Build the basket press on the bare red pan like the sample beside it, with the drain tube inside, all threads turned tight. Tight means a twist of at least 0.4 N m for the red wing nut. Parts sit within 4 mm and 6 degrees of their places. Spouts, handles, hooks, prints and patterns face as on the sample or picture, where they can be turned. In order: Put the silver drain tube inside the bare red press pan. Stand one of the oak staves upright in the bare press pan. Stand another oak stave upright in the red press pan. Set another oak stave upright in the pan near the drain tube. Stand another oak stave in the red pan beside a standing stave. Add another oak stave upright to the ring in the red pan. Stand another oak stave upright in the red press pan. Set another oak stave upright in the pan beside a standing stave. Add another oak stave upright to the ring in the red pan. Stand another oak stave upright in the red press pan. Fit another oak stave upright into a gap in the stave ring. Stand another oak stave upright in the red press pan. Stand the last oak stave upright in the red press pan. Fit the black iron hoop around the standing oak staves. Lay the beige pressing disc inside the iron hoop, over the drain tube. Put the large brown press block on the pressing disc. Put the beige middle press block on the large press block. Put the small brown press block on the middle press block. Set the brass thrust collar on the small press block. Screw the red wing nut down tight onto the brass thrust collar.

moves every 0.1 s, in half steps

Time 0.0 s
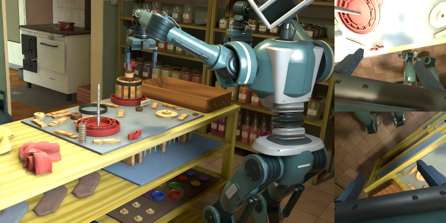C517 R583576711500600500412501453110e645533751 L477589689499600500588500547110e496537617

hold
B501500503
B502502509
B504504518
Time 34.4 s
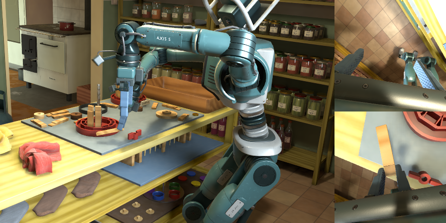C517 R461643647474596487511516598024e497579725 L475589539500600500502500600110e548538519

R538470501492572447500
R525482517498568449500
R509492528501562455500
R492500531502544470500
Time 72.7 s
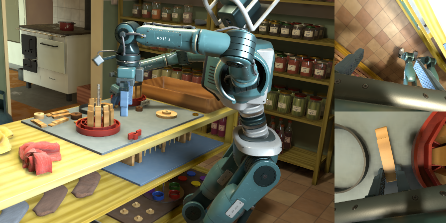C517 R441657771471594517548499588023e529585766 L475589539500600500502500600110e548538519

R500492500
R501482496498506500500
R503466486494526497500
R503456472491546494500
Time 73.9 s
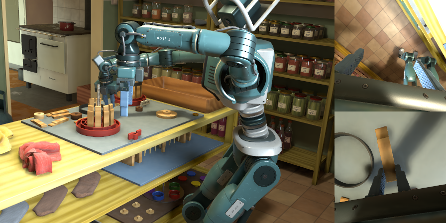C517 R441646734512597523594496467023e506585743 L475589539500600499502501600110e548538519

R502542439513578496500
R502542458513560498500
R502534478509536498500
R502524492504516499500
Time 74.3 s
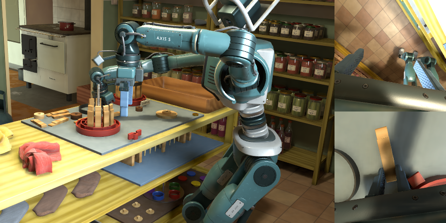C517 R442655724526594523568499427023e499590727 L475589539500600500502500600110e548538519

R500514498
R500506500
hold
hold
R500500500500500500517
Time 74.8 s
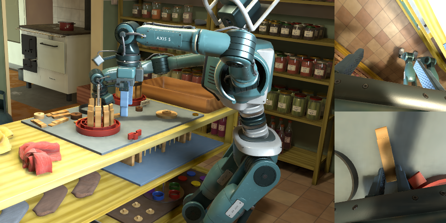C517 R442657724526594523568499426023e499590726 L475589539500600500502500600110e548538519

hold
hold
hold
R500496500
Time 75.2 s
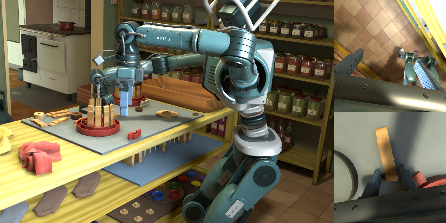C517 R442657724526594523568499426040e499590726 L475589539500600500502500600110e548538519

R500488500
R500476502496492501500
R500466502487476502500
R502466502479454504500
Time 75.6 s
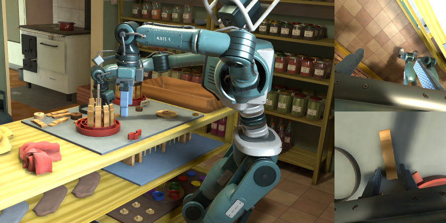C517 R442652724524595521574497432040e501588731 L475589539500600500502500600110e548538519

R505474505470434508500
R508480510465418512500
R514484513466412516500
R516486513472412519500
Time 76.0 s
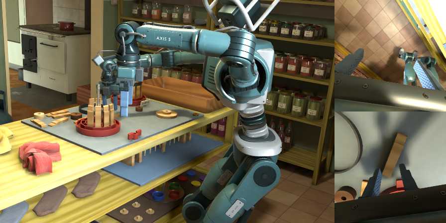C517 R443647726506600506599495486040e510587749 L475589539500600500502500600110e548538519

R517488516477410524500
R519492516482410529500
R519494518486410532500e568492558
R520496520489412535500
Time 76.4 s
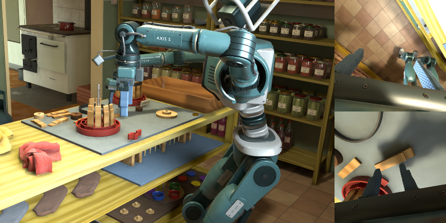C517 R447645730486598488584518552040e525586763 L475589539500600500502500600110e548538519

R520496520494414540500
R519500518497414544500
R519502518501416549500
R517504518506422552500
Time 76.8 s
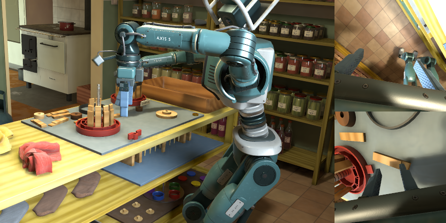C517 R452645734467590470525538589040e541585772 L475589539500600500502500600110e548537519

R515504515510426553500
R514506511512432553500
R510508510514438554500
R507512507516444552500
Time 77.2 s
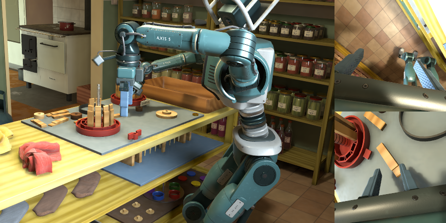C517 R455646737452576456463527589040e552585776 L475589539500600500502500600110e548537519

R503516505517452550500
R502518502516460544500
R500518500511474529500
R496516497506486513500
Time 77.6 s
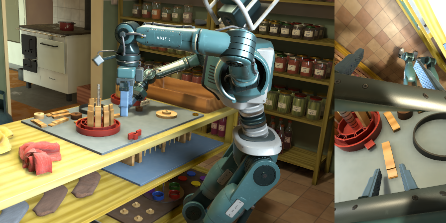C517 R455649737444565448433502575040e555587776 L475589539500600500502500600110e548537519

R498510498
R500504498
hold
hold
hold
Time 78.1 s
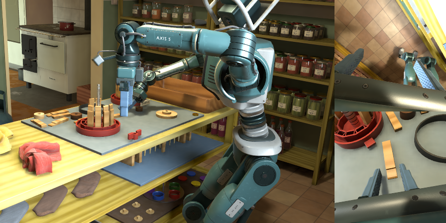C517 R455651737444565448432500573040e555588776 L475589539500600500502500600110e548537519

R500508500
R500518500
R500524500500498502500
R500522498
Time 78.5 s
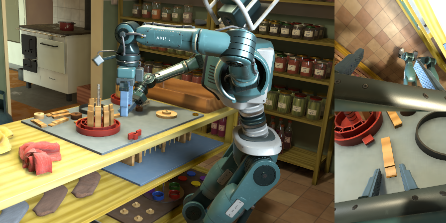C517 R455655737444564447431500572040e554590775 L475589539500600500502500600110e548537519

R500512498500500500500
hold
hold
R500500502500500500460
hold
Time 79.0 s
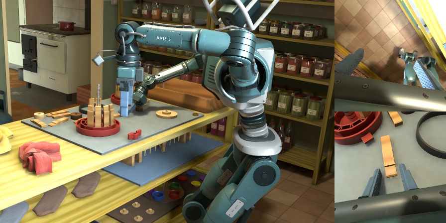C517 R455656737444564447431500573035e554591775 L475589539500600500502500600110e548537519

hold
hold
hold
hold
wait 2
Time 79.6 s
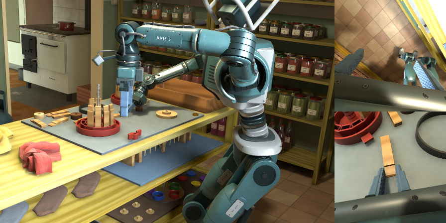C517 R455656737444564447431500573023e554591775 L475589539500600500502500600110e548537519

R500492498502500500500
R501478496506496503500
R505448493516488513500
R511422484528476522500
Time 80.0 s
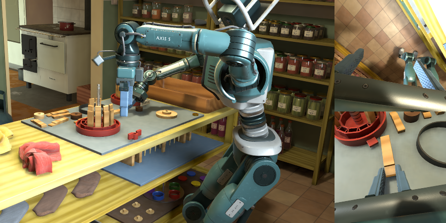C517 R456648736443565450427489567023e556587776 L475589539500600500502500600110e548537519

R522410470545464531500
R529408457556456537500
R535418446561450541500
R536432440564448539500
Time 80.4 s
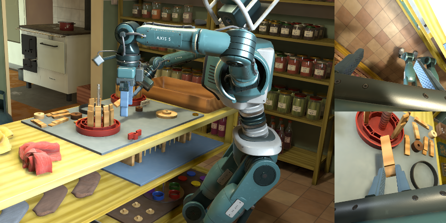C517 R463629726440570460420445525023e562577778 L475589539500600500502500600110e548537519

R533444433568444538500
R528454428570442536500
R517464426571442534500
R506472426573442531500
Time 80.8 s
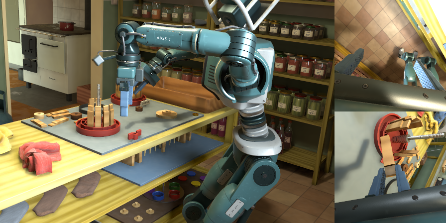C517 R467619710437572472441432457023e558578778 L476589539500600500502500600110e548537519

R491482429574440527500
R479490431575438525500
R464502436575438523500
R450510441574440518500
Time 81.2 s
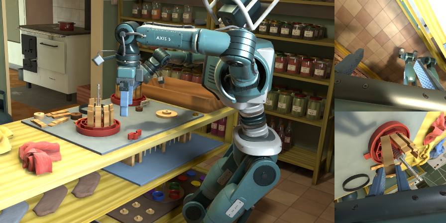C517 R461618695435574485485467407023e537588769 L475589539500600499502501600110e548537519

R446518451564448515500
R448522463553458510500
R465522479533474507500
R482518490514488503500
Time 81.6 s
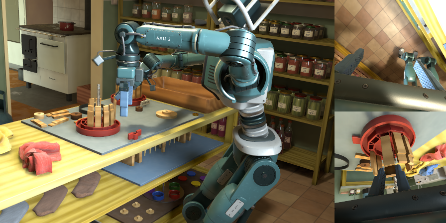C517 R452623688433574492512500401023e522591759 L475589539500600500502501600110e548537519

hold
hold
R500502500
R500502500500500500500
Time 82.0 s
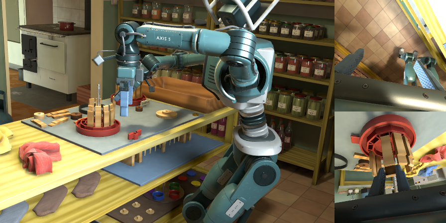C517 R451623688433574492513501401023e522591759 L475589539500600500502500600110e548537519

hold
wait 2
R500504500500500498500
R500508502
R500514500
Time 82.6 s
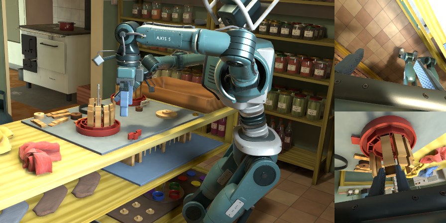C517 R451624688434575492513501401023e522591759 L475589539500600500502500600110e548537519

R500520500
R500524500
R500524500500500498500
R500516500
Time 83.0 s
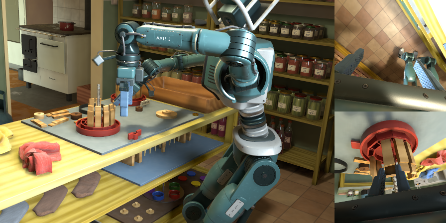C517 R451629688434575492513501401023e523593758 L475589539500600500502500600110e548537519

hold
R502502500
hold
hold
R502502500500500498510
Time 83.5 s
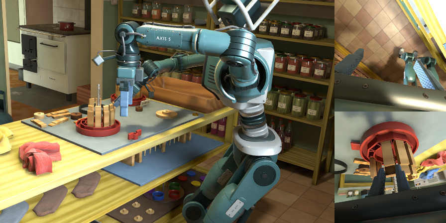C517 R451630688434575492513501401023e523594758 L475589539500600500502500600110e548537519

R502502500500500498506
hold
hold
R502496500
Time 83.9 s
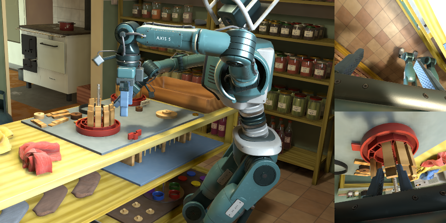C517 R451630688435575492513501401029e523594758 L475589539500600500502500600110e548537519

R508490502
R514472503
R520450504
R518440501
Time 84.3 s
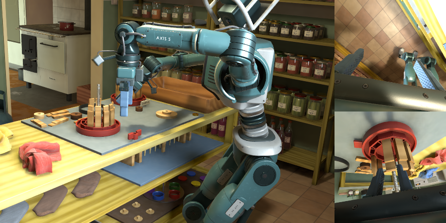C517 R454624689435575492513501401029e523591760 L475589539500600500502500600110e548537519

R510446500
R502460500
hold
R500496500
